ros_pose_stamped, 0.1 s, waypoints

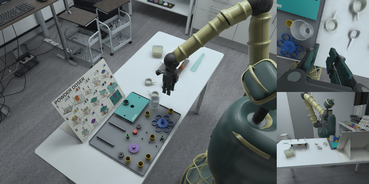R 538 -96 137, 0 -1 -100, -1 -100 1, 32. Base. Camera 160 798 1185, 37 -55 -75, -84 -55 -1
pose: {position: {x: 0.5378, y: -0.0956, z: 0.1367}, orientation: {x: 1.000, y: -0.006, z: 0.001, w: 0.005}}
gripper: {position: 0.0320}
base: {forward: 0.0000, left: 0.0000, turn_left: 0.000}

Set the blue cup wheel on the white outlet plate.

pose: {position: {x: 0.4941, y: 0.0167, z: 0.1098}, orientation: {x: 1.000, y: 0.012, z: -0.002, w: 0.000}}
base: {forward: -0.0002, left: 0.0000, turn_left: 0.001}
